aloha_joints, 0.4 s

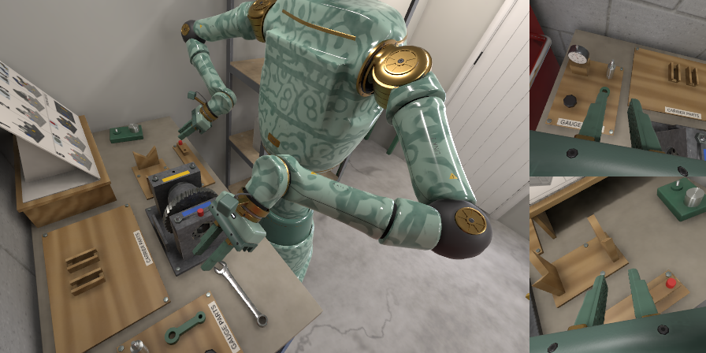R joints 62 62 -124 133 21 -108 -20, 331 -319 936, 71 -29 -64, -37 -93 0, 27. L joints 53 58 -69 123 47 -82 -87, 502 252 1052, 72 0 -70, 0 -100 0, 27. Torso joints 444. Base. Camera 588 489 1501, -48 -55 -68, -81 57 11
[0.925, 1.010, -1.202, 2.142, 0.823, -1.435, -1.518, 0.25, 1.076, 1.075, -2.157, 2.320, 0.365, -1.888, -0.345, 0.25, 0.444, 0.000, 0.000, 0.000]

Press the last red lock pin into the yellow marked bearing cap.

[0.924, 1.009, -1.203, 2.141, 0.821, -1.433, -1.519, 0.25, 0.918, 1.138, -2.168, 2.138, 0.195, -1.750, -0.217, 0.25, 0.445, 0.000, 0.000, 0.000]
